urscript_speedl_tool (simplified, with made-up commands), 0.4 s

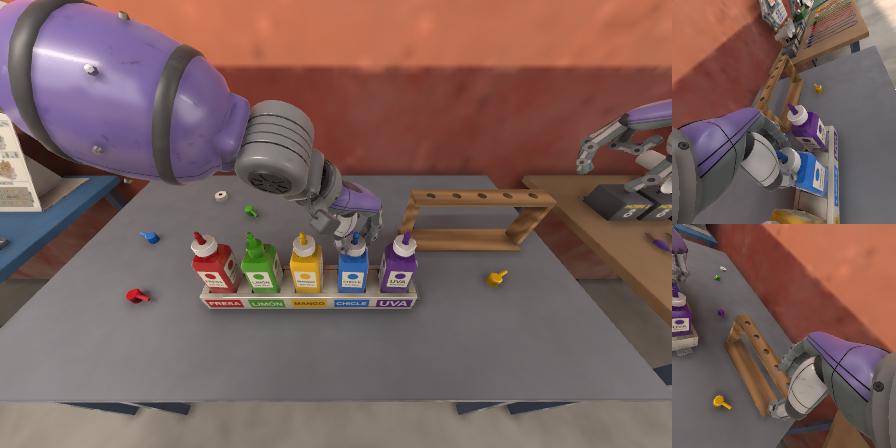R 442 199 312, 0 100 0, -49 0 87, 46, tips 15 16 124, 24 77 125, 6 77 125, -10 40 66. L 33 303 257, -1 100 0, -81 -1 -58, 30, tips 14 -24 124, 24 -70 125, 6 -69 125, -10 -41 59. Base. Head 0 45. Camera 487, 0 71 71, 100 0 0

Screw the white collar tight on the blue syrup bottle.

right: speedl(in_tool([0.000, 0.000, 0.000, 0.00, 0.00, 0.00]), a=5)
right: rq_move(133)
right: set_thumb([0.000, 0.000, 0.000])
right: set_index([0.000, 0.000, 0.000])
right: set_middle([0.000, 0.000, 0.000])
right: set_ring([0.000, 0.000, 0.000])
left: speedl(in_tool([-0.003, -0.001, 0.000, 0.01, -0.01, 1.22]), a=5)
left: rq_move(213)
left: set_thumb([-0.003, 0.028, 0.008])
left: set_index([0.001, -0.016, 0.004])
left: set_middle([0.000, -0.013, 0.006])
left: set_ring([0.000, -0.003, -0.007])
set_base([0.000, 0.000, 0.000])
set_head([0.00, 0.00])
